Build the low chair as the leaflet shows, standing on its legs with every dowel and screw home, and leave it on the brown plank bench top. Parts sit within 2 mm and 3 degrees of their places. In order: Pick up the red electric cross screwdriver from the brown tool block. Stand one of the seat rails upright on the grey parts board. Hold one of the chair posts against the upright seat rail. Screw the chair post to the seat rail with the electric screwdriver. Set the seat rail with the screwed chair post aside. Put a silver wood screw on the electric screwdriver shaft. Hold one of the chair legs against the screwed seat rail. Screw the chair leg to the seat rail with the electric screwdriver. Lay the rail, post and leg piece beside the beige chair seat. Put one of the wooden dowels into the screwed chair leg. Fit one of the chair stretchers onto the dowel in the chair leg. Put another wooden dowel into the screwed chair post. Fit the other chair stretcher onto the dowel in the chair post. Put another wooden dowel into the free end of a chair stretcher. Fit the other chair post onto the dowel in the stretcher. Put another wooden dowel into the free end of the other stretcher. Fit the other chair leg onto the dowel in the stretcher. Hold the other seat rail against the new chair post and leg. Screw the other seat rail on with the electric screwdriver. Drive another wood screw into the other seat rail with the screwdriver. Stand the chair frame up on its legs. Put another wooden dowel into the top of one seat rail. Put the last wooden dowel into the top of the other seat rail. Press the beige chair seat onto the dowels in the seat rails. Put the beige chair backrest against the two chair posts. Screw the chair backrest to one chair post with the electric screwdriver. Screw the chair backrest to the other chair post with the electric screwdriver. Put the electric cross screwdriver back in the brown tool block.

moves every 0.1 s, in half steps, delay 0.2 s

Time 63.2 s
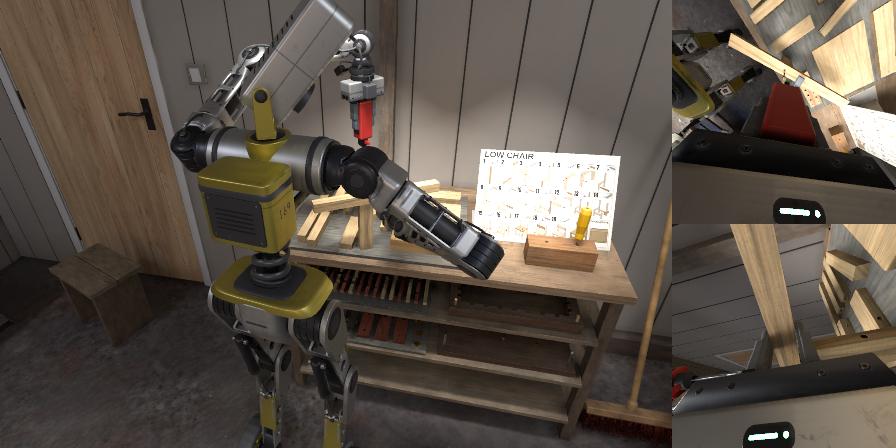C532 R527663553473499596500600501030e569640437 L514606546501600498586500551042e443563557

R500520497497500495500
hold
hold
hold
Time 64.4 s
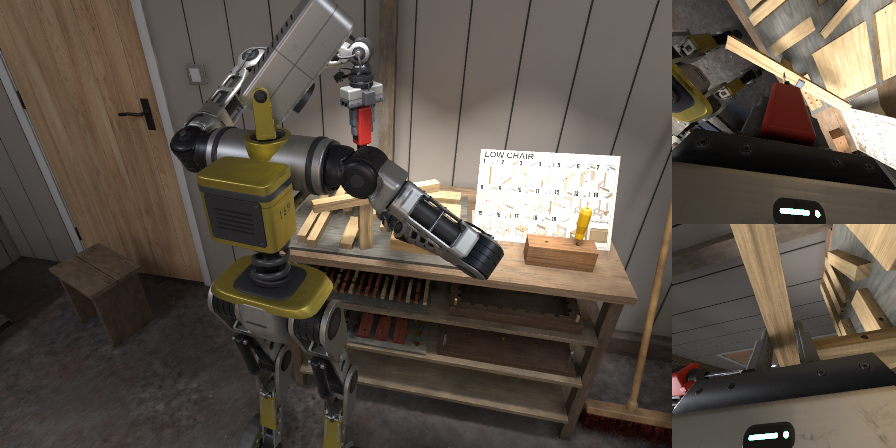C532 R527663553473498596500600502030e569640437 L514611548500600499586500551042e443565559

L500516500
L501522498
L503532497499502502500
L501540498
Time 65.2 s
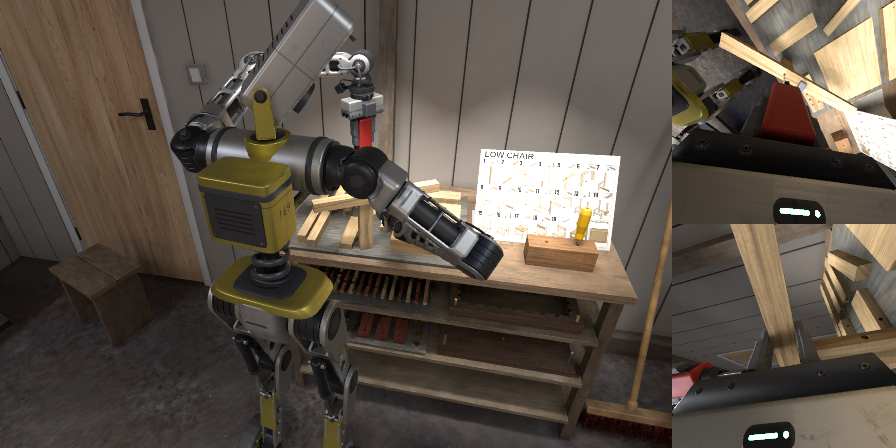C532 R527663553473498596500600502030e569640437 L514619547500600499586500551042e443568560

L502508501
L502508501
hold
hold
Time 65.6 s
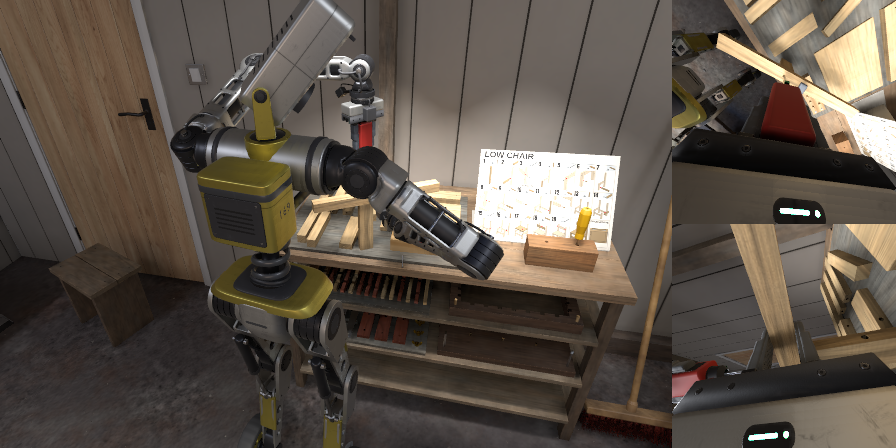C532 R527663553473498596500600502030e569640437 L514621547501600499586500550042e443569561

hold
hold
L502502501
L502504501
hold
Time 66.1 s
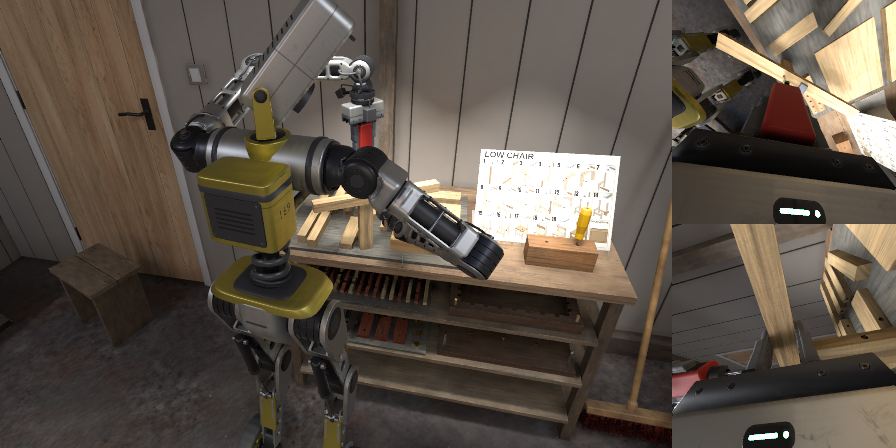C532 R527663553473498596500600502030e569640437 L514622547501600499586500550042e443569561

hold
L499500502
hold
hold
hold
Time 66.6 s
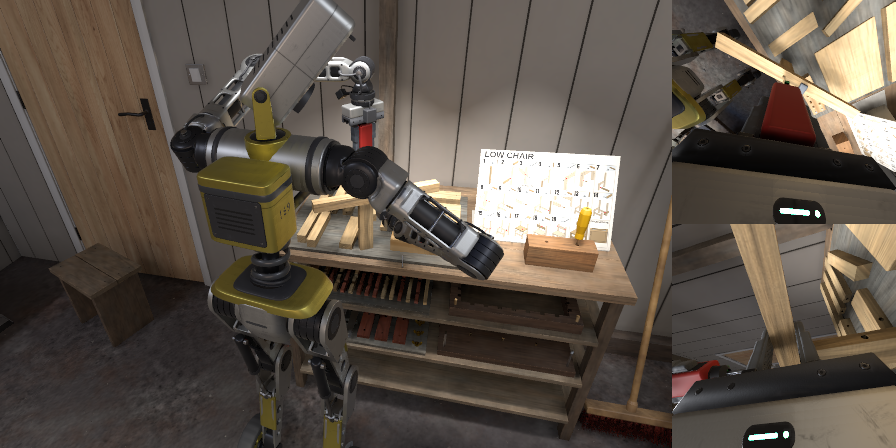C532 R527663553473498596500600502030e569640437 L514622547501600499586500550042e443569561

hold
hold
L502500501
hold
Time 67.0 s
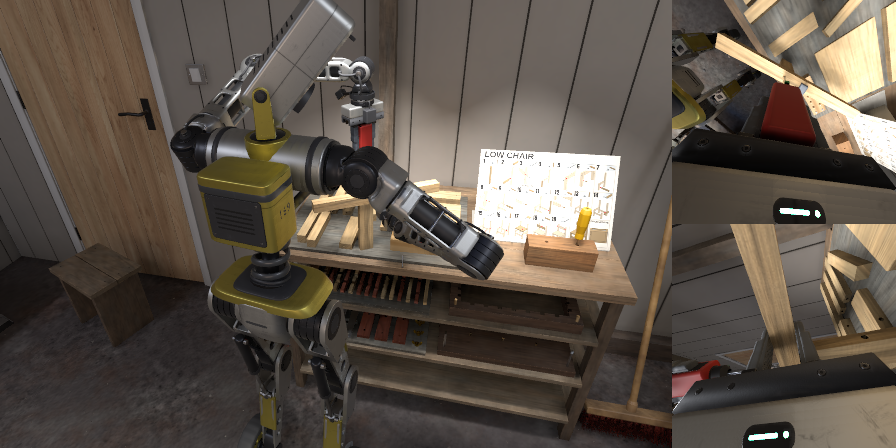C532 R527663553473498596500600502030e569640437 L514622547501600499586500551042e443569561

hold
L500498503
hold
hold
L502502501
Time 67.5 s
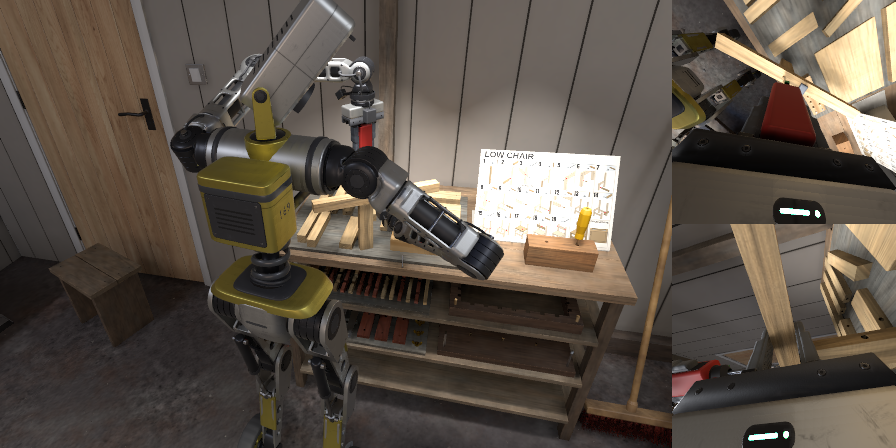C532 R527663553473498596500600502030e569640437 L514622547501600499586500550042e443570561

L502504501
L500504500
hold
hold
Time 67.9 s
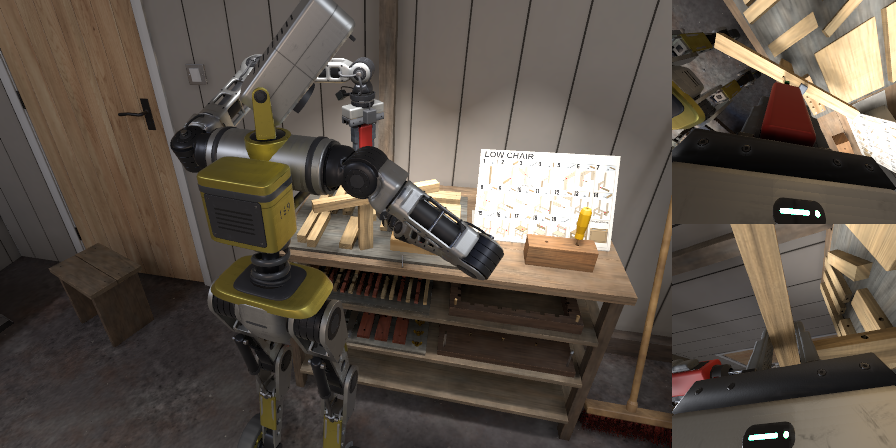C532 R527663553473498596500600502030e569640437 L514623547501600499586500550042e443570561

L502498501
L502490501
L502480501
L502472501
L500468500
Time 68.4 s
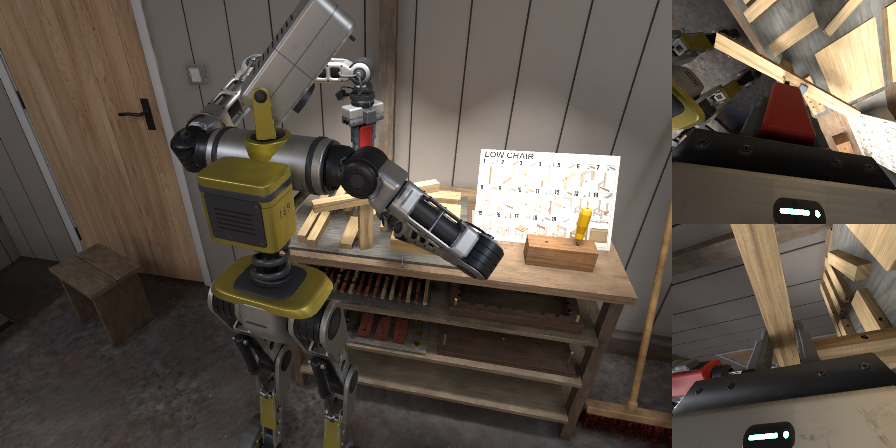C532 R527663553473498596500600502030e569640437 L514622547501600499586500551042e443569561

L500466500
L500464503
L500464503
L502466501
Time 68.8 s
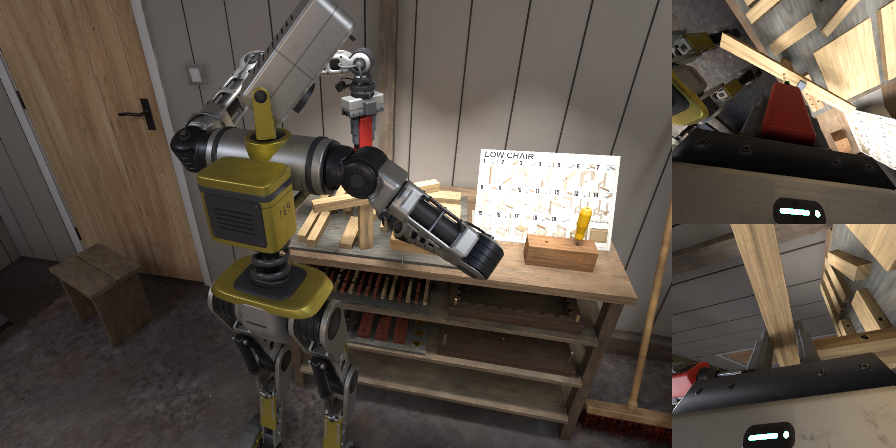C532 R527663553473498596500600502030e569640437 L514615547501600499586500551042e443566559

L502472501
L499478502
L499486502
hold
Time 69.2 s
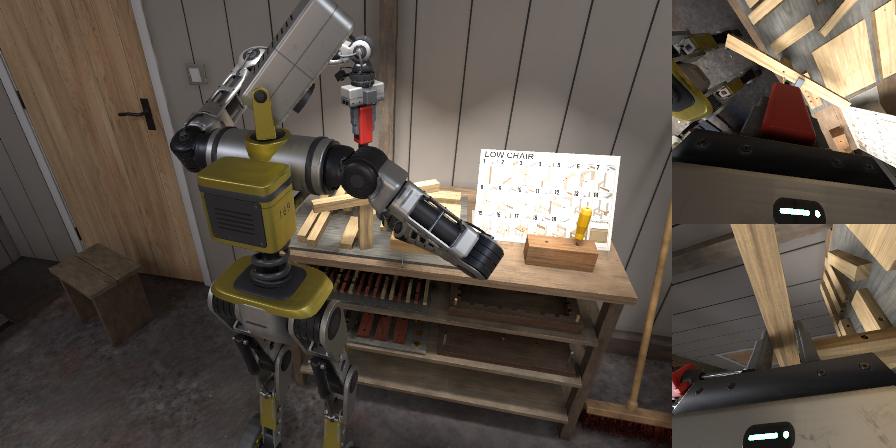C532 R527663553473498596500600502030e569640437 L514608547501600499586500551042e443564557

L502500501
hold
hold
hold
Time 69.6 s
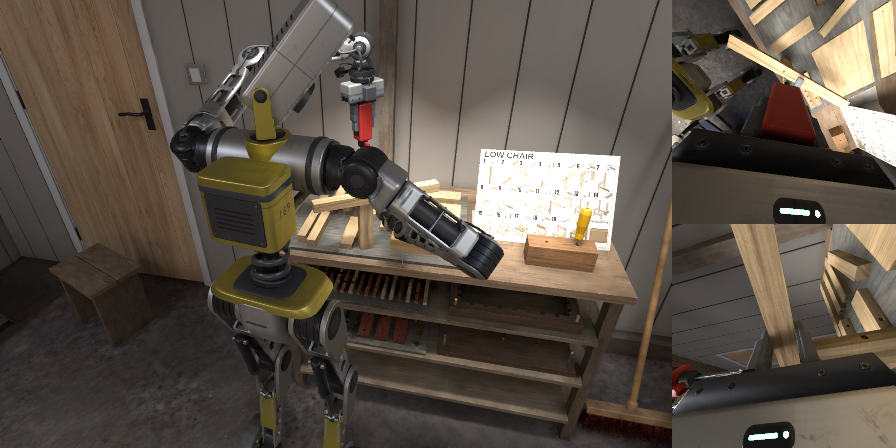C532 R527663553473498596500600502030e569640437 L514607547501600499586500550042e443563557

hold
hold
R500514497497500497500e503496503
R501508498498500499500
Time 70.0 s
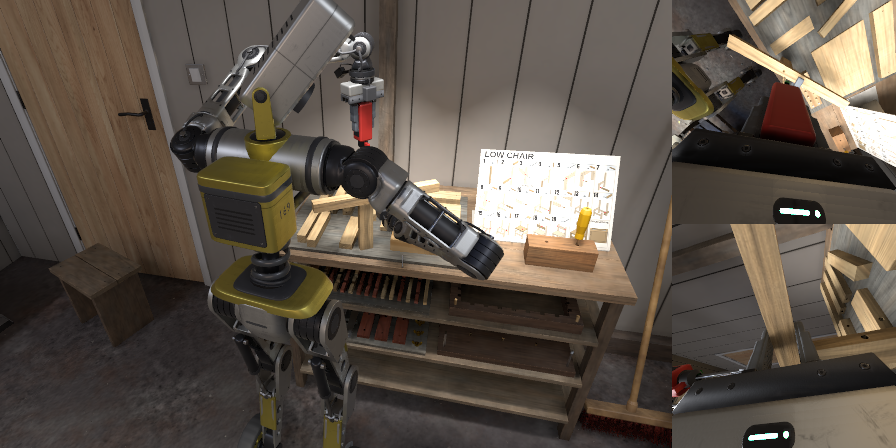C532 R527663553473498596500600502030e569640437 L514607547501600499586500550042e443563557

R500498500
R501488498500500500500
R501476498
R500470500
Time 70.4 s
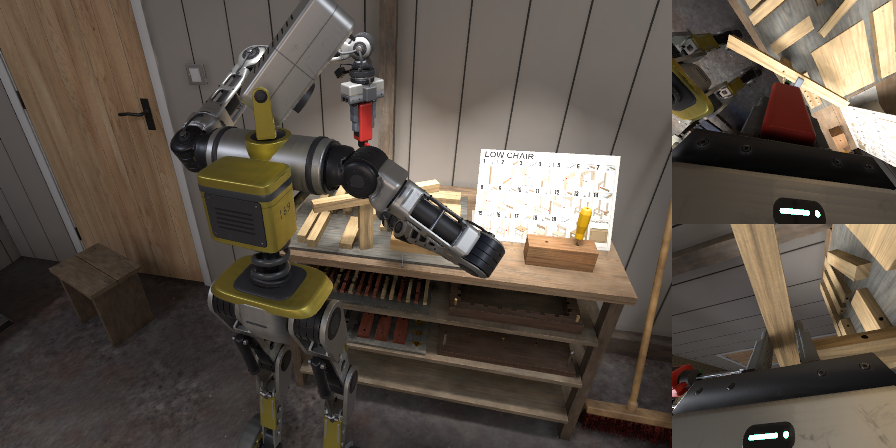C532 R527662553473499596500600501030e570639437 L514608547501600499586500550042e443563557

R498472499
R498476499
R497486500
R499494502
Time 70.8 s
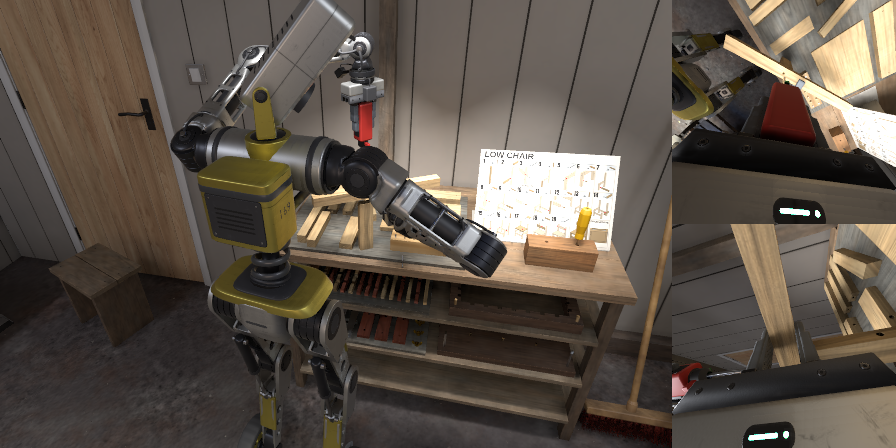C532 R527657552473499596500600501030e570638436 L514607547501600499586500550042e443563557

hold
hold
hold
B500500492
B500500477
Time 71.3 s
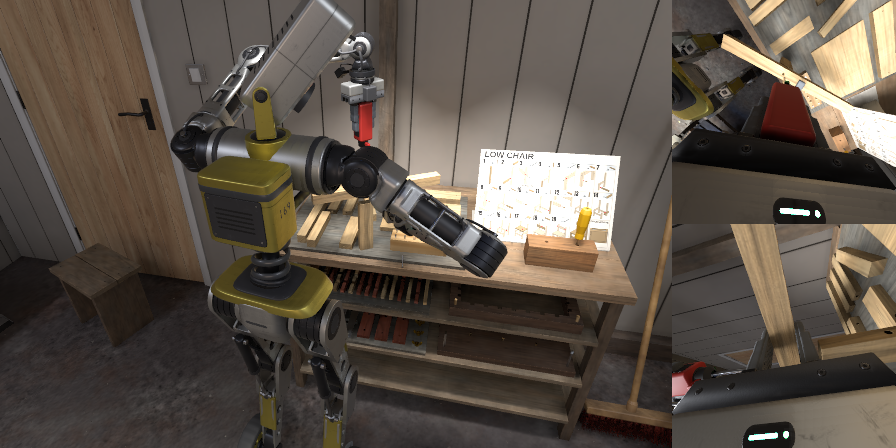C532 R527656552473498596499600502030e570638436 L514607547501600499586500550042e443563557

R501500498 L503498497 B500500461
B500500448
B500500439
R500498497 B500500433
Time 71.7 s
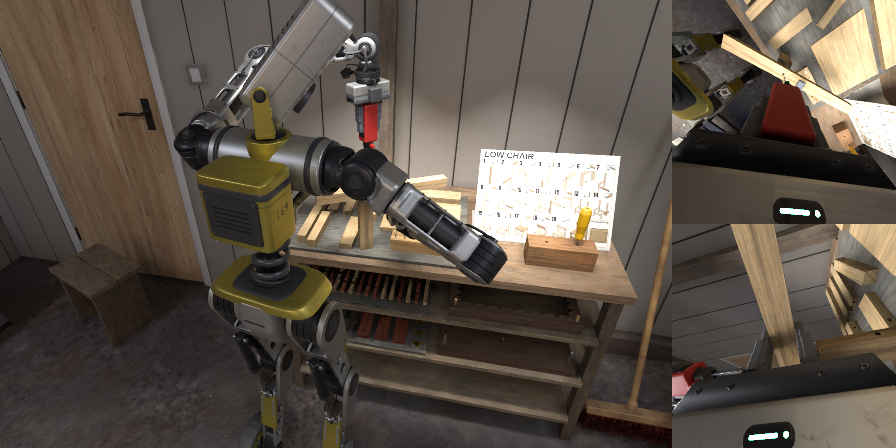C532 R534656546482498598500600502030e566638424 L521607542500600498590500543042e453563558

B500500432
B500500436
B500500444
B500500455
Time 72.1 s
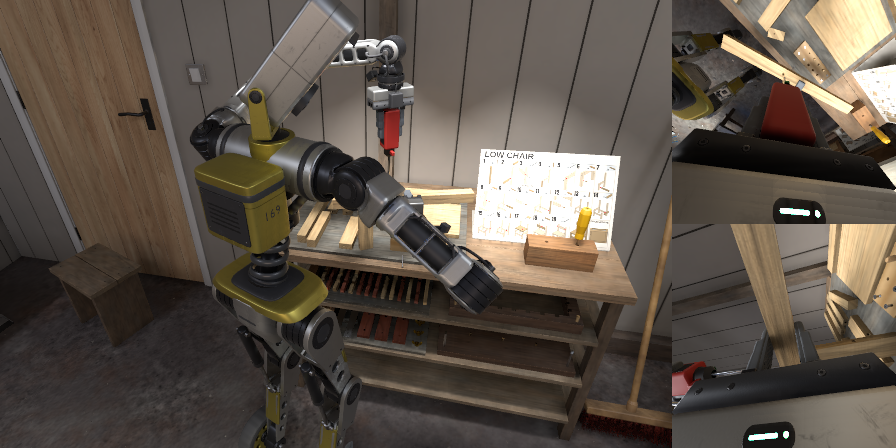C532 R548656528502498600500600502030e555637402 L534607526500600499597500524042e471563556

R499500502 B500500469
B500500485
R499500504 L497498503
hold
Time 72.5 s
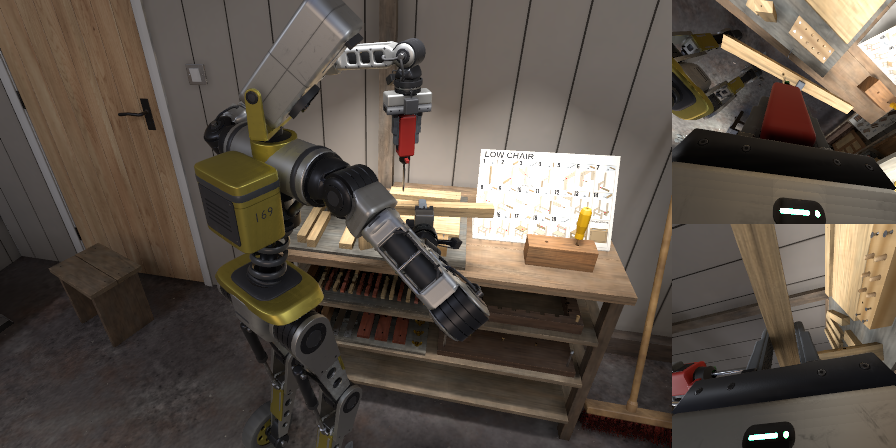C532 R554656516514498599500600502030e547638392 L541607516500600499599500512042e480563554

hold
hold
L502512507503500500500
L503528518504498498500
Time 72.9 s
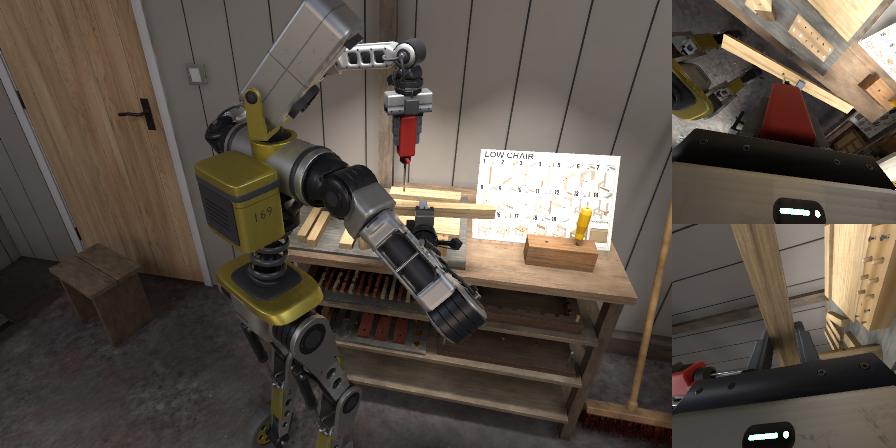C532 R554656517514498599500600502030e547638393 L541607517500600498599500512042e480563555

L508554532510492498500
L510574544513484497500
L512588549509476495500
L514592550502468494500
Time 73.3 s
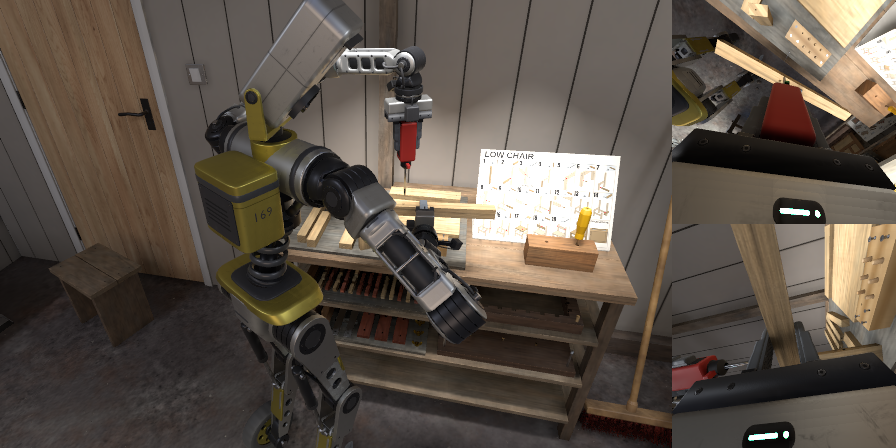C532 R554656517514498599500600502030e547638392 L542617522501600504599498516042e480567558

L514594550495464496500
L513592547488466498500
L513588544489472501500
L511582540492480504500
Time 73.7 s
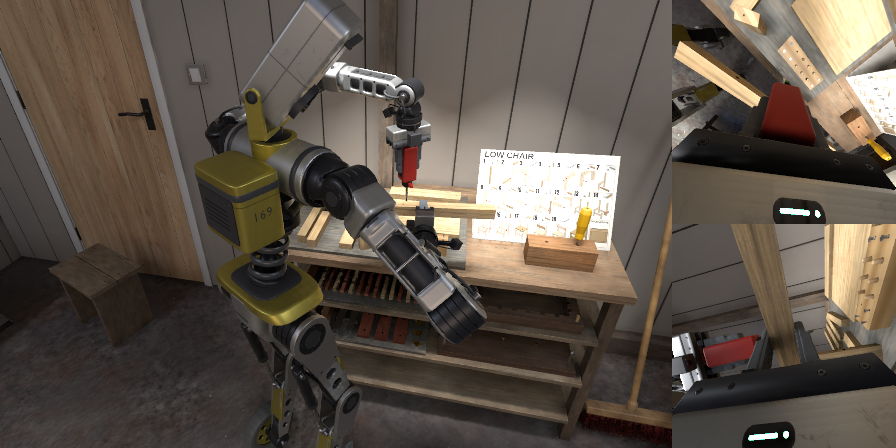C532 R554656517514498599500600502030e547638392 L545638533503600504592496539042e480577564

L507560529495490503500
L504536521
L502514510
L499504502
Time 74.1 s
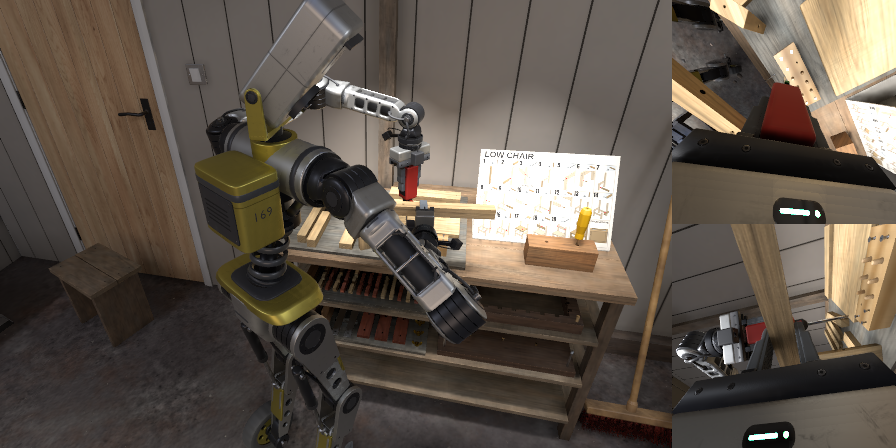C532 R554656517514498599500600502030e547638392 L547654540500600498586501551042e480586567

L498498499
hold
hold
hold
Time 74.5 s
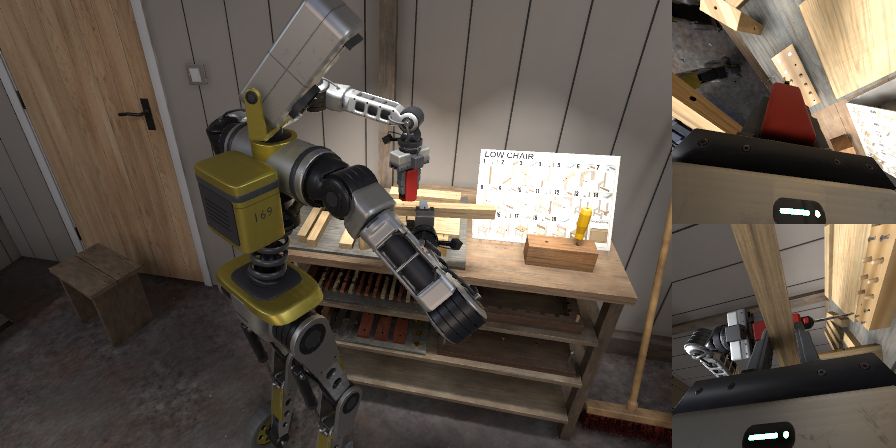C532 R554656517514498599500600502030e547638392 L547655541501600498586500550042e480587567

hold
L500496497
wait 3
L496506505500498500500
L497514507
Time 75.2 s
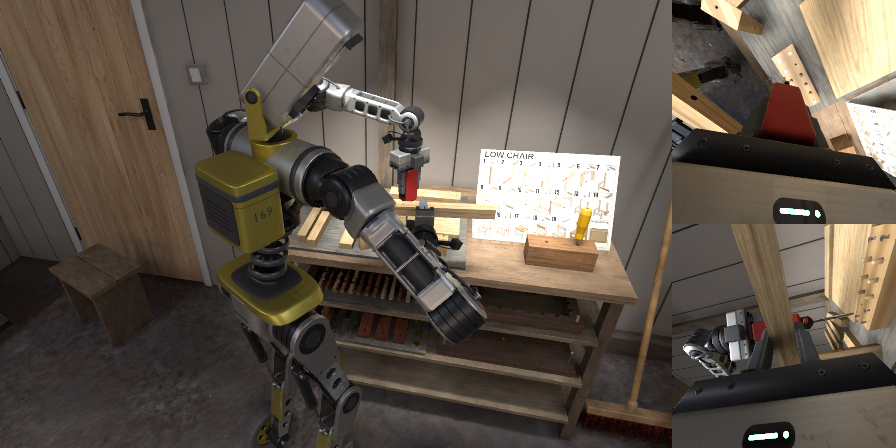C532 R554656517514498599500600502030e547638392 L547655541501600498586500550042e480587567

L497518507
L498516506
L497516503
L500514500
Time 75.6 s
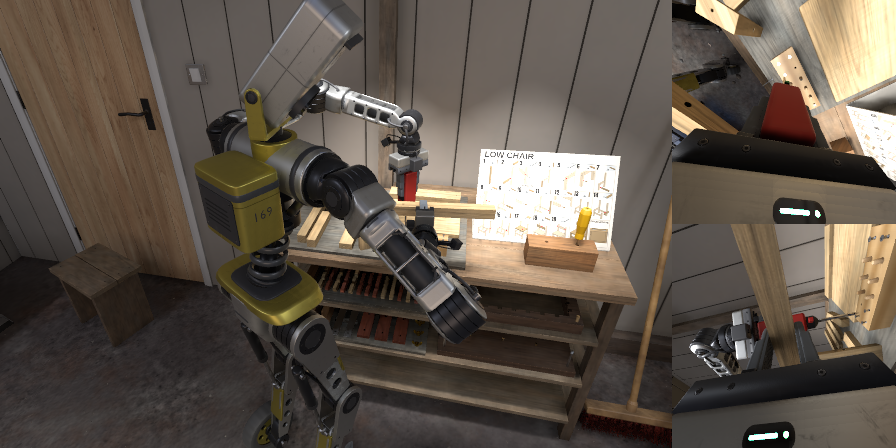C532 R554656517514498599500600502030e547638392 L547659542501600498586500551042e480588568

L500510500
L500508500
L500510500
L499512502502500501500
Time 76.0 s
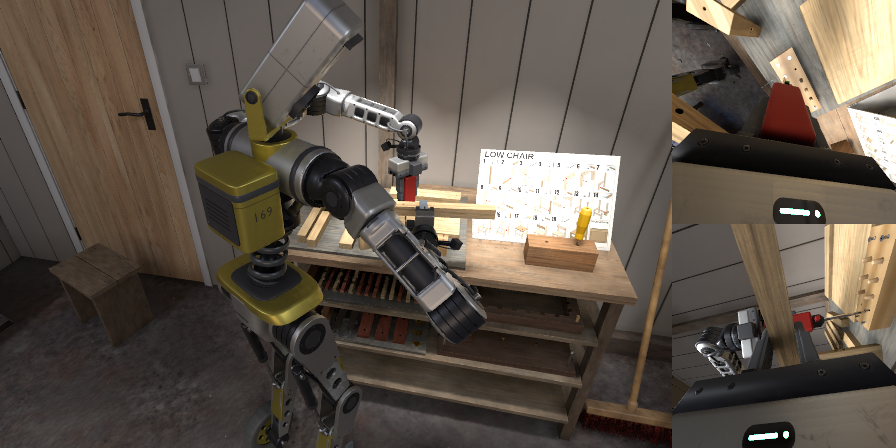C532 R554656517514498599500600502030e547638392 L547661543501600498586500551042e480590568

L497512500
hold
hold
hold
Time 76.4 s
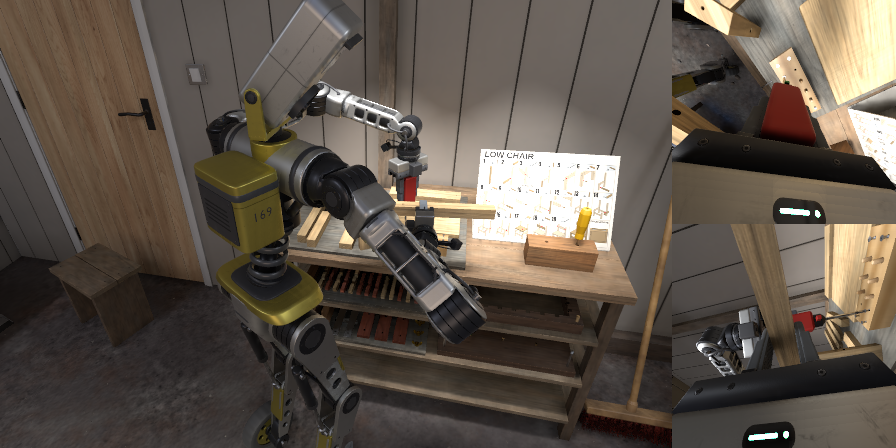C532 R554656517514498599500600502030e547638392 L547662543501600499586500551042e480590568

hold
hold
hold
L500502500
